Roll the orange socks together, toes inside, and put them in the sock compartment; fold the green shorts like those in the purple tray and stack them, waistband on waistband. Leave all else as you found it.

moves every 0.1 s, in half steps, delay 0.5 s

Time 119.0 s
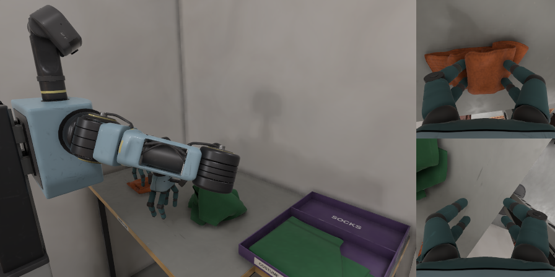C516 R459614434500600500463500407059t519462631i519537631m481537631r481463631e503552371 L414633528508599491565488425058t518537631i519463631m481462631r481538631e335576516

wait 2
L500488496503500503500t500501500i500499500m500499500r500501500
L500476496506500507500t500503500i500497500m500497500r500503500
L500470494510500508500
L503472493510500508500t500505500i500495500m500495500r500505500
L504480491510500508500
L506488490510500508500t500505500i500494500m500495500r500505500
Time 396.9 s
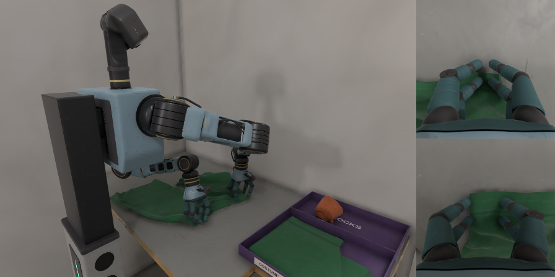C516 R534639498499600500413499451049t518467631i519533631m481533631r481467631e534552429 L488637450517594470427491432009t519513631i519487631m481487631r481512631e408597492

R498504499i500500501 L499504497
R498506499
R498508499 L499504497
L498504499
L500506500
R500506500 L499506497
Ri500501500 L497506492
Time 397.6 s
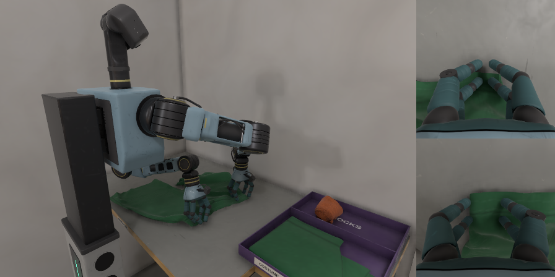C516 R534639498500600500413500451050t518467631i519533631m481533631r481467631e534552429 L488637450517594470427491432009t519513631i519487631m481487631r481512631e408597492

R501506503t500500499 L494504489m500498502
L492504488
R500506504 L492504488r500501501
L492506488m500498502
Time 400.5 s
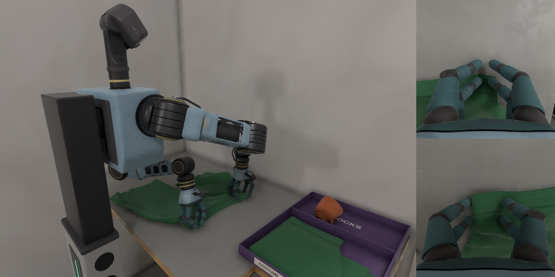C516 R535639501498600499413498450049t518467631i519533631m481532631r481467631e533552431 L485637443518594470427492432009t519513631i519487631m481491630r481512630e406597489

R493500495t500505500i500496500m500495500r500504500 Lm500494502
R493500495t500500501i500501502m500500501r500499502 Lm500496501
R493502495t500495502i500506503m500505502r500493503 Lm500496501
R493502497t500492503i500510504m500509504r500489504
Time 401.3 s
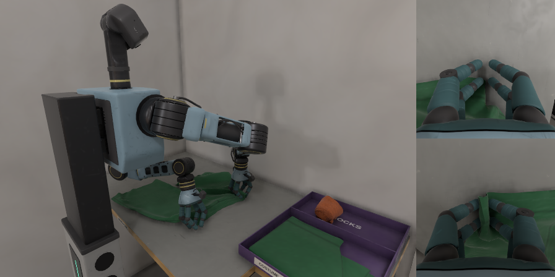C516 R534640500500600500413500451009t518486629i519512627m481512627r481490627e533552431 L484638443517594470427491432009t519513631i519487631m481488631r481513631e405597489

R491506496t500508497i500490497m500490497r500513496
R491506496t500514495i500481493m500481493r500521492 Lm500497501
R493504497t500514495i500481492m500481492r500520491
R493502497t500510497i500486494m500485494r500514494
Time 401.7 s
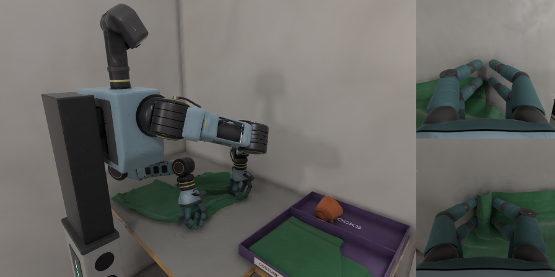C516 R533639500500600500413500451023t518479631i519518630m481518630r481479631e534552430 L484638442517594470427491432009t519513631i519487631m481487631r481513631e405597489

R493500497i500487495r500514494
R491502494t500508497
R491504494i500486494m500486494r500515493
R491504494t500509497r500516493
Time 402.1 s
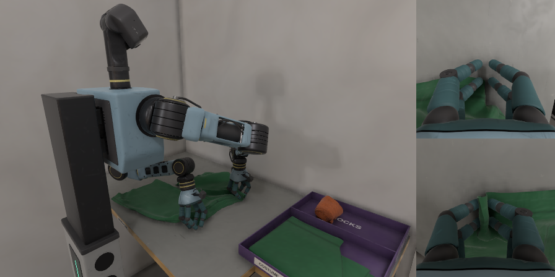C516 R532640499500600500413500451003t518488628i519508627m481509627r481491628e534552430 L484638442517594470427491432009t519513631i519487631m481487631r481513631e405597489

R491504496
R491504496
R491504494t500510496i500486493m500485493
Rr500517492
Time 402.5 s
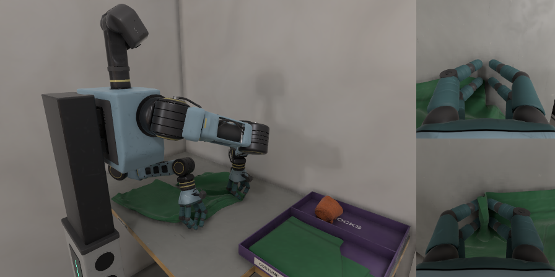C516 R532640499500600500413500451002t518489628i519507628m481508628r481490628e534552429 L484638443517594470427491432009t519513631i519487631m481487631r481513631e405597489

hold
hold
R496504499
hold
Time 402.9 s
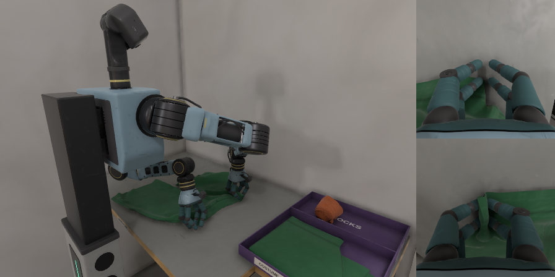C516 R531640498500600500413500451002t518489629i519507628m481508628r481490629e534552429 L484638442517594470427491432009t519513631i519487631m481487631r481513631e405597489

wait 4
L498502499
hold
hold
R494502498 L496504499
R493504495 L493504495
R491504494 L492502493
R491502494i500485493 L488502491
R492502493 L488502491m500499501
R492504493 L487504490m500500501
R492502493 L488504491m500501501
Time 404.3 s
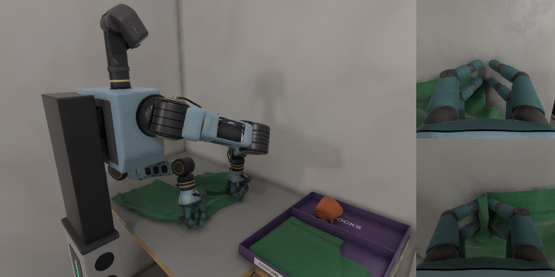C516 R530640498500600500413500451002t518489629i519507628m481508628r481490629e534552429 L484638442517594470427492432009t519513631i519487631m481487631r481513631e405597489

R492502493 L488502491
L490502492m500502500
R495504496 Lm500503500
hold
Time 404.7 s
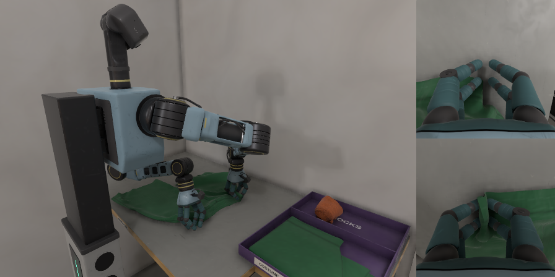C516 R529640497500600500413500451002t518489629i519507628m481508628r481490629e535552428 L483637441517594470427492432009t519513631i519487631m481485632r481513631e405597489

hold
Lm500502500
L496502499
hold
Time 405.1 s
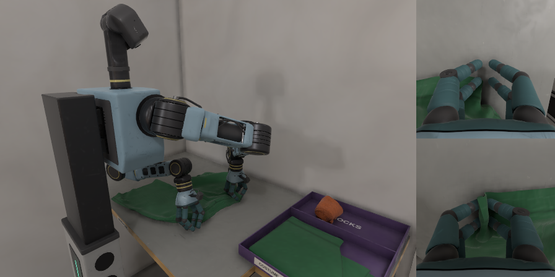C516 R528640496500600500413500451002t518489629i519507628m481508628r481490629e535552427 L482637440517594470427492432009t519513631i519487631m481485632r481513631e404598488

Lm500501499
hold
Lm500500499
L497486501
L496464505m500499500
L494448509
L492448514t500501500m500498501r500501500
L491458518502498501500
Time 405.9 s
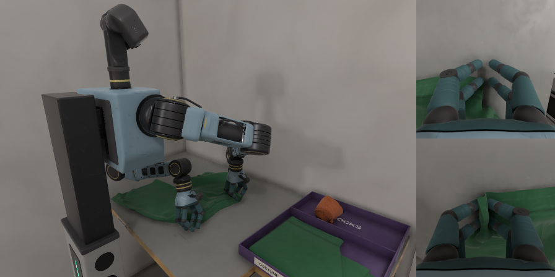C516 R528640496500600500413500451002t518489629i519507628m481508628r481490629e535552427 L481638440517594470427492432009t519513631i519487631m481488631r481513631e403598488

L492468525504496501500i500499500
L494476532505494504500t500501500i500498500m500498500r500502500
L494478541505492504500i500499500m500499500r500501500
L497480551505492504500t500502500i500498500m500498500r500502500
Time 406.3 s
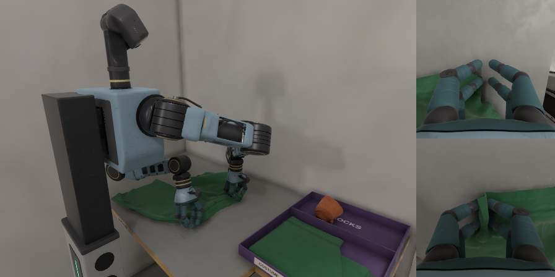C516 R528640496500600500413500451002t518489629i519507628m481508628r481490629e535552427 L481633441517594470427491432009t519513631i519487631m481488631r481513631e403598488

L500482560506492502500t500501500i500499500m500499500r500501500
L502484570507494505500t500503500i500497500m500497500r500503500
L505484579507492505500t500501500i500499500m500499500r500501500
L506484588507492505500t500503500i500497500m500497500r500503500
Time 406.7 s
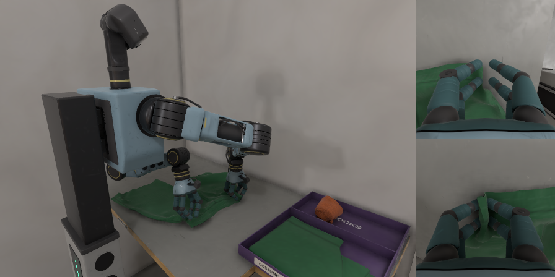C516 R528640496500600500413500451002t518489629i519507628m481508628r481490629e535552427 L480627444517594471429492430011t519514631i519486631m481486631r481514631e403598489

L508484598507492503500t500501500i500499500m500499500r500501500
L510486605507492503500t500503500i500497500m500497500r500503500
L511488612507490505500t500501500i500499500m500499500r500501500
L512490617507490505500t500503500i500497500m500497500r500503500
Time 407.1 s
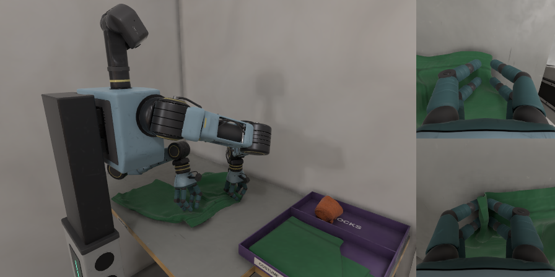C516 R528640496500600500413500451002t518489629i519507628m481508628r481490629e535552427 L480624454517595474432492427015t519516631i519485631m481484631r481516631e403597493

L513492619509490506500t500501500i500499500m500499500r500501500
L513494619509490504500t500503500i500496500m500496500r500504500
L513494617509490504500t500500499i500499500m500499500r500501500
L510496614509490504500t500503500i500496500m500496500r500504500
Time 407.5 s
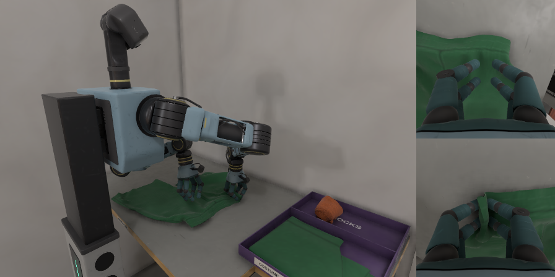C516 R528640496500600500413500451002t518489629i519507628m481508628r481490629e535552427 L481622469515596479435493424019t519518631i519482631m481482631r481518632e404597498

L510496610509490506500t500501500i500499500m500499499r500501499
L508500609509490506500t500504500i500496500m500496499r500504499
L506502610508490507500t500501500i500499500m500499500r500501500
L506504610506490507500t500504500i500496500m500496500r500504500
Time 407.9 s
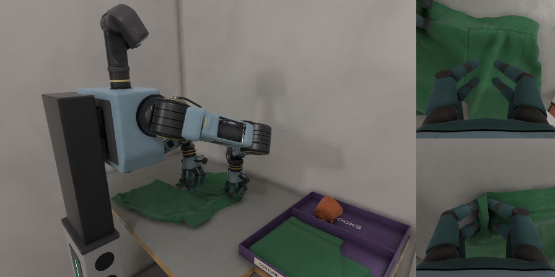C516 R528640496500600500413500451002t518489629i519507628m481508628r481490629e535552427 L483620489513598483440494420024t519521631i519480631m481480632r481520632e405595506

L505504612508492507500t500501500i500499500m500499500r500501500e513472548
L504506609506492507500t500504500i500496500m500496500r500504500
L505508607509492506500t500501500i500499500m500499500r500501500
L505510601507492505500t500504500i500496500m500496500r500504500
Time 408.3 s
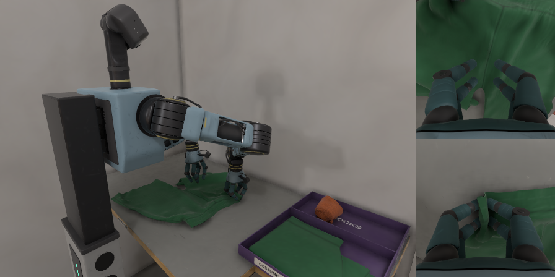C516 R528640496500600500413500451002t518489629i519507628m481508628r481490629e535552427 L485620507511599488445496417029t519523631i519477631m481477631r481523631e407592513

L506510593507492505500t500501500i500499500m500499500r500501500
L506510587507492505500t500504500i500496500m500496500r500504500
L509512579507492505500t500501500i500499500m500499500r500501500
L510512571507492505500t500504500i500496500m500496500r500504500
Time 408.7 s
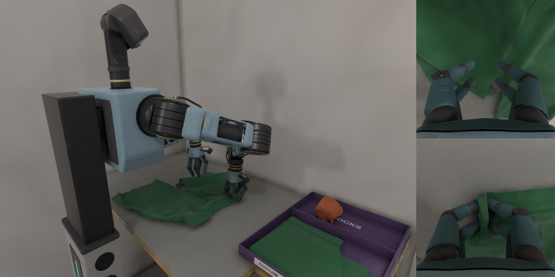C516 R528640496500600500413500451002t518489629i519507628m481508628r481490629e535552427 L486621526507599491449496414035t519526631i519474631m481474631r481526631e409588520

L512514561507492505500t500501500i500498500m500498500r500502500
L512516552507494505500t500503500i500496500m500496500r500504500
L513518544507494505500
L514526536i500498500m500498500r500502500
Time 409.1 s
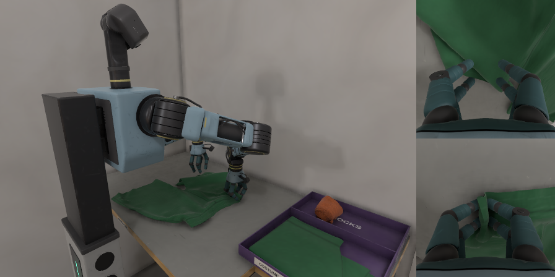C516 R528640496500600500413500451002t518489629i519507628m481508628r481490629e535552427 L486623542504600495453497412040t519529631i519472631m481472631r481528631e411584526

L513538531
L513552527
L513560522
L509552514
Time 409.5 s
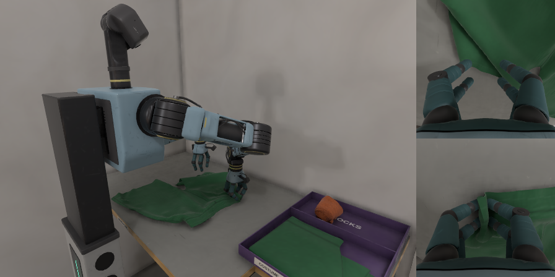C516 R528640496500600500413500451002t518489629i519507628m481508628r481490629e535552427 L488625553501600498457498410046t519531631i519469631m481469631r481531631e416580528

L505532509
hold
hold
hold
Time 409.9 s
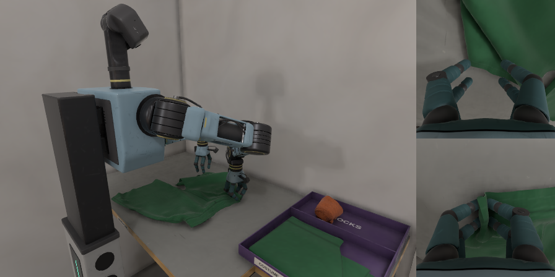C516 R528640496500600500413500451002t518489629i519507628m481508628r481490629e535552427 L491631559500600499459499409049t519533631i519467631m481467631r481533631e420577529

hold
hold
L498500499
L498504499
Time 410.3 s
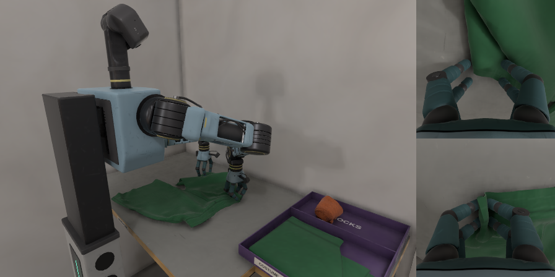C516 R528640496500600500413500451002t518489629i519507628m481508628r481490629e535552427 L492638561500600500458499409049t519533631i519467631m481467631r481533631e423576528

L498506499
L499508497
L499506497
L499508497
L498508499
R498500499 L498498499
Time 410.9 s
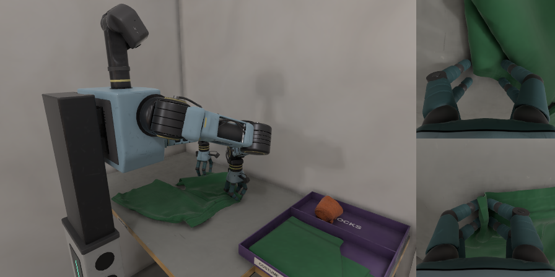C516 R528640496500600500413500451002t518489629i519507628m481508628r481490629e535552427 L492638561500600500459500409049t519533631i519467631m481467631r481533631e423576528

hold
R500500500
hold
hold
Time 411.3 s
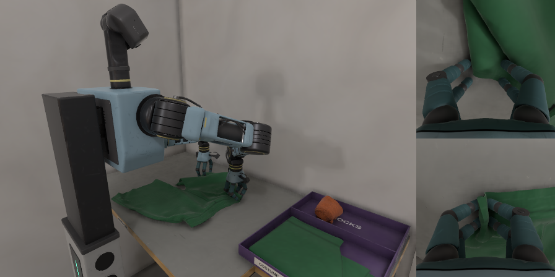C516 R528640496500600500413500451002t518489629i519507628m481508628r481490629e535552427 L492639561500600500458500409049t519533631i519467631m481467631r481533631e423576528

hold
hold
L498502499r500501500
Li500501500r500500501
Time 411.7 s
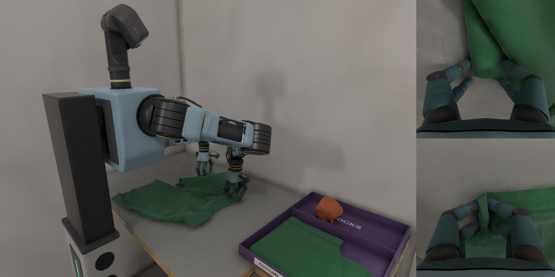C516 R528640496500600500413500451002t518489629i519507628m481508628r481490629e535552427 L492639561500600500458500409049t519533631i519467631m481467631r481533631e423576528

L499504497t500494500i500509499m500509499r500491499
Lt500488498i500518496m500518496r500482496
Lt500484497i500523494m500524494r500476494
Li500515496m500515496r500485496
L498502499t500494500i500506500m500505500r500494500
L498502499i500499502m500499502r500501502
Li500497503m500497503r500503503
L498504499t500500501i500497502m500497502r500503502
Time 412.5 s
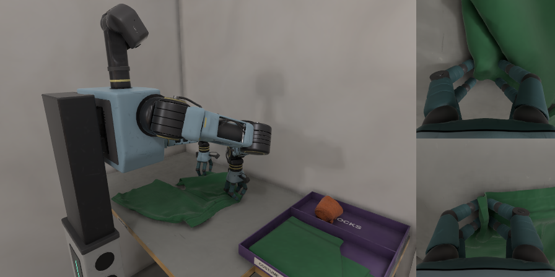C516 R528640496500600500413500451002t518489629i519507628m481508628r481490629e535552427 L492639561500600500458500409031t519525630i519478629m481478629r481522629e423576528

hold
Li500498501m500498501r500503501
Lt500503501i500496501m500496501r500505501
Lt500508501i500491501m500491501r500510502
L498504499t500511501i500488501m500488501r500513502
Lt500511502i500490501m500489501r500513502
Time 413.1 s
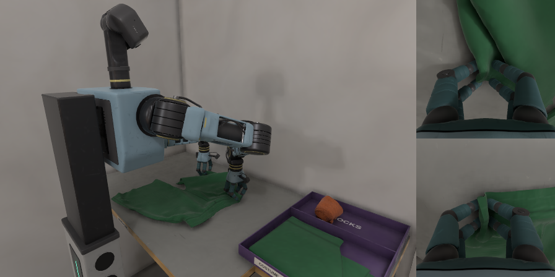C516 R528640496500600500413500451002t518489629i519507628m481508628r481490629e535552427 L492640561500600500458500409016t519517630i519485630m481485629r481514629e423576528

Lt500509501r500513501
L496504499t500507501r500511501
Lt500506501i500498500r500510501
Lt500503501i500501500m500501500r500504501
Lt500494499i500510498m500509498r500491499
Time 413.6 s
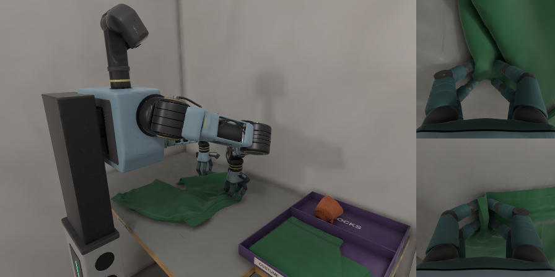C516 R528640496500600500413500451002t518489629i519507628m481508628r481490629e535552427 L492639561500600500458500409028t518522630i519478631m481478631r481519630e424576528

Lt500488497i500518495m500518495r500481496
L498504499t500483496i500523492m500523493r500475493
L498502499t500486496i500519493m500519493r500479493
Lt500492499i500509498m500508498r500490498
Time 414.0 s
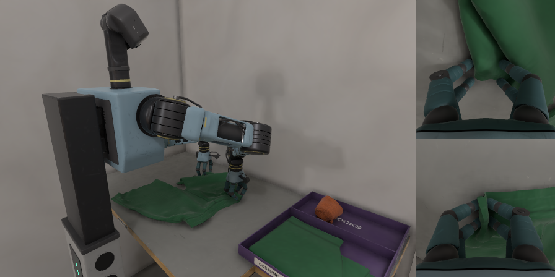C516 R528640496500600500413500451002t518489629i519507628m481508628r481490629e535552427 L492639561500600499458499409042t518530631i519472631m481471631r481530631e424576528

L498502499t500498501i500500502m500500502r500500502
Lt500501502i500496503m500496503r500504503
L498504499t500501502i500496503m500496503r500504503
Lt500502502i500496503m500496503r500505503
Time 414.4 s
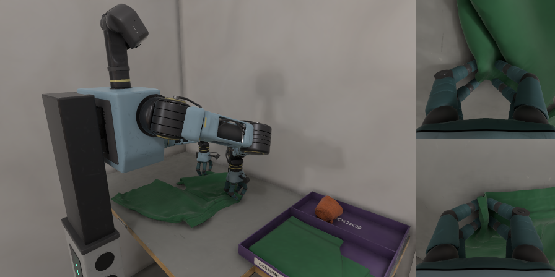C516 R528640496500600500413500451002t518489629i519507628m481508628r481490629e535552427 L492640561500600499458499409017t518520629i519487628m481486627r481515628e424576528

L498504499i500497502m500496502
Lt500503502i500496502m500496502r500505502
Lt500506502i500492502m500493502r500508502
Lt500508502i500489502m500491502r500511502
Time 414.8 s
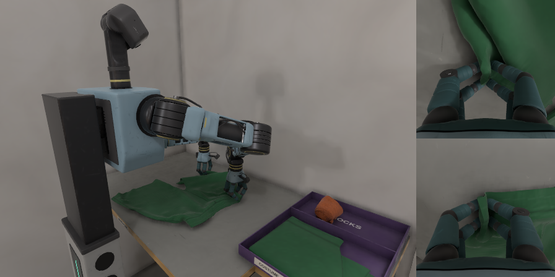C516 R528640496500600500413500451002t518489629i519507628m481508628r481490629e535552427 L492640561500600500458500409005t518514628i519493627m481492627r481508627e423576528

L497504497t500509502i500491501m500492501r500510502
L497504497t500509501r500510501
Lt500507501r500509502
Lt500506501r500508502
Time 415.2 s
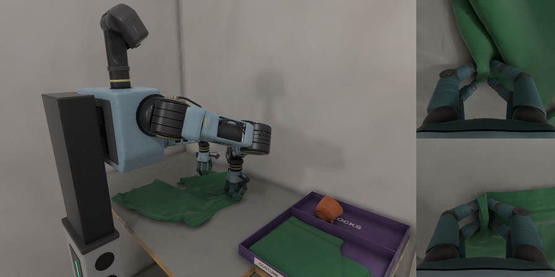C516 R528640496500600500413500451002t518489629i519507628m481508628r481490629e535552427 L492640561500600500458500409010t518514629i519488630m481487630r481512629e424576528

Lt500501501i500501500m500501500r500503502
Lt500496500i500509498m500509498r500494499
Lt500489497i500517494m500517494r500485495
L498504499t500485495i500523491m500523491r500478492
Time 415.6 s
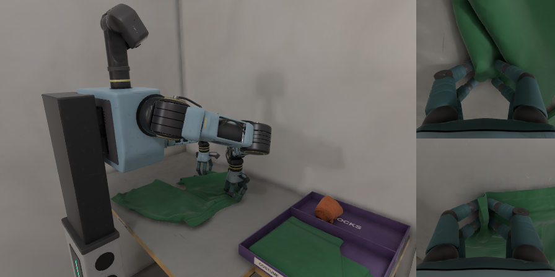C516 R528640496500600500413500451002t518489629i519507628m481508628r481490629e535552427 L492639561500600500458500409027t518521630i519478631m481478631r481520630e424576528

Lt500487496r500482493
Lt500493498i500509497m500508497r500491497
L498502499t500497500i500502500m500502500r500498500
Lt500499501i500500502m500499502r500501502
Lt500500501i500498502m500498502r500502502
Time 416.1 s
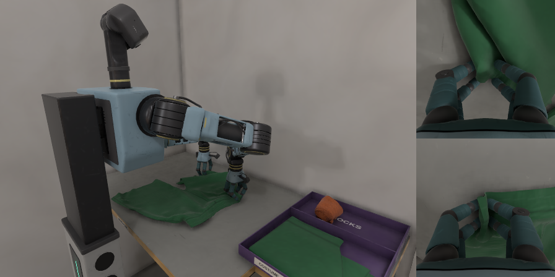C516 R528640496500600500413500451002t518489629i519507628m481508628r481490629e535552427 L492639561500600499458499409018t518519630i519485630m481485630r481516629e424576528

Lt500501501i500498502m500497502r500503502
L498504499t500501501i500498501
Lt500502501i500497501m500497501r500504501
Lt500502502i500495502m500494502r500506503
Lt500501501i500502500m500501500r500500501
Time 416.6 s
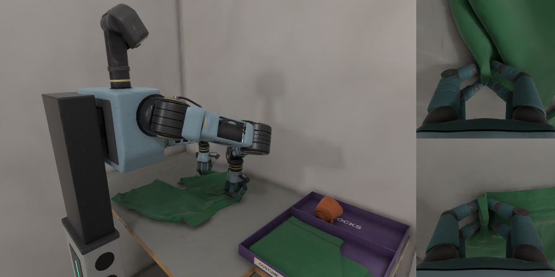C516 R528640496500600500413500451002t518489629i519507628m481508628r481490629e535552427 L492640561500600500458500409004t518512629i519492629m481493628r481508628e424576528

Lt500497499i500509497m500508497r500493498
Lt500494498i500514495m500514495r500488496
L498504499t500493497i500513494m500512495r500489495
L498502499t500490496i500516492m500515493r500485493
Lt500489496i500517491m500515492r500485492
L498504499m500515492
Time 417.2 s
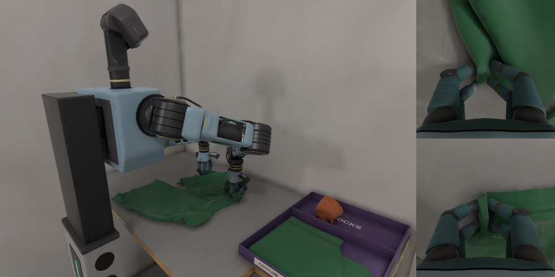C516 R528640496500600500413500451002t518489629i519507628m481508628r481490629e535552427 L492640561500600500458500409008t518513630i519488630m481489630r481510629e424576528

Lr500485492
hold
hold
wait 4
L498502499
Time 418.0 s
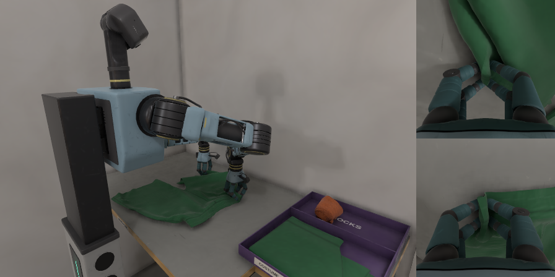C516 R528640496500600500413500451002t518489629i519507628m481508628r481490629e535552427 L492640561500600500458500409001t518511629i519494629m481495628r481506628e424576528

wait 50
R498498499 L494496509
L491490518500502500500
R498496499 L486482525500504500500
R498494499500498500500 L485478526500506500500
R499492497 L483474526500506500500m500516492
R499492497 L483474527502506501500
R499492497501498498500 L480474529502508501500
R498490499501496498500 L479474530502508501500r500484492
R496488499500494500500 L476472533500510500500i500518491
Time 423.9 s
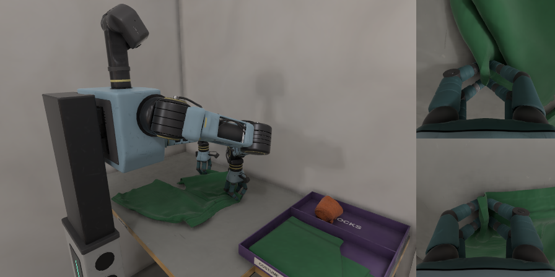C516 R528639496500600500413500451002t518489629i519507628m481508628r481490629e535552427 L491639564500600500458500409001t518511629i519494629m481495628r481506628e423576529

R497486497500494500500 L475472535500510500500t500489496
R495484496500494500500 L473470536500512500500
R496482494500494500500 L471470536500514500500t500488495i500518490
R496478494500494500500 L471468534500514500500m500516491r500483491
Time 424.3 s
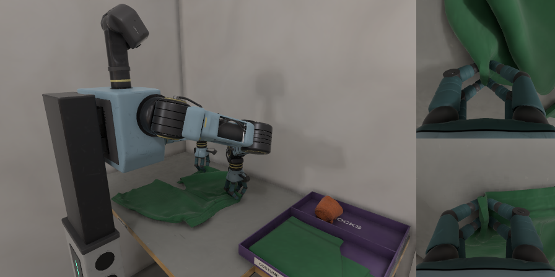C516 R528638496500600500414500450002t518489629i519507628m481508628r481491629e536551427 L489635568500600500454500411001t518511629i519493629m481495629r481506628e421575531

R496476494500494500500 L472466532500514500500
R494474493500494500500 L476462527501512498500
R493474491501494498500 L479458520503512499500
R490470487501494496500 L478454511503512497500
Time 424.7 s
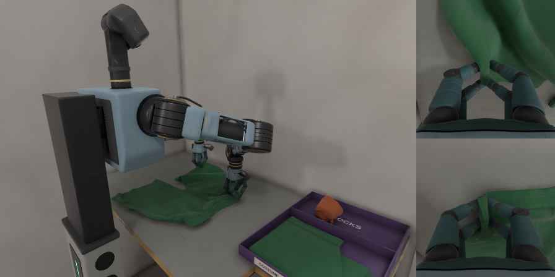C516 R528636496500600500415500447002t518489629i519507628m481508628r481491629e536550426 L485630574500600500449500414001t518511630i519494630m481495629r481506629e419573534

R489466485503492497500 L475450503505512498500
R483460483503492497500 L473446498506510496500
R480460479503492497500 L471442493506510496500
R478460478502494494500 L468442487504510495500
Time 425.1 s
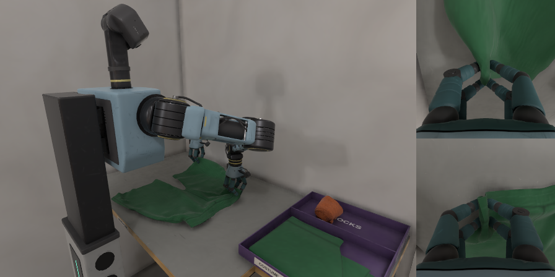C516 R528633495500600500417500444002t519489629i519507628m481508628r481491629e537548425 L480625580500600500443500418001t518511630i519494630m481495629r481506629e416571537

R479462477502494494500 L469442486504510495500
R477466476504494495500 L470448484504510495500
R477470476503494497500 L473450483503508497500
R477476476504494495500 L473454481503506497500
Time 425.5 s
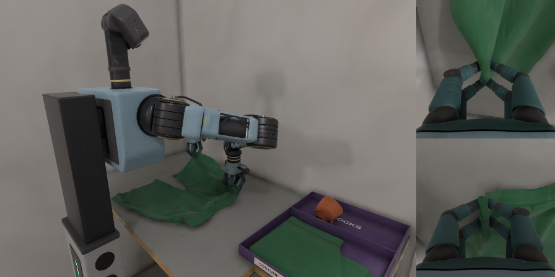C516 R526628493502600502419502441002t519489629i519507628m481508628r481491629e539546422 L477617581502600503437503422001t518511630i519494630m481495629r481506629e411571539

R477480476504494495500 L474456479503504497500e465490512
R477482478504494495500 L475460477504504495500e458484518
R475482477504494495500 L473464476503504497500e455476521
R475484475 L472466478503504497500e455474521
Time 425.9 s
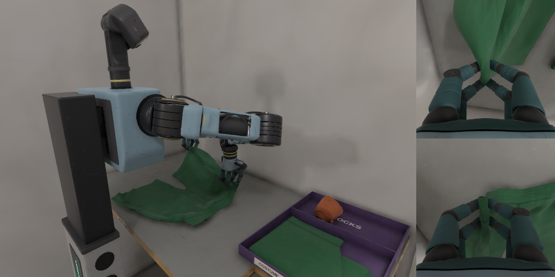C516 R523621490505600504422506438002t519489629i519507628m481508628r481491629e541542418 L472608579505600506433508426001t518511629i519494630m481495629r481506629e404572540

R475486475503496497500 L473468476e458472520
R475488475503496497500 L475468477501502496500e458470520
R475488475504496495500 L475470475501502496500e457470517
R475490475 L473472476501502496500e457466517
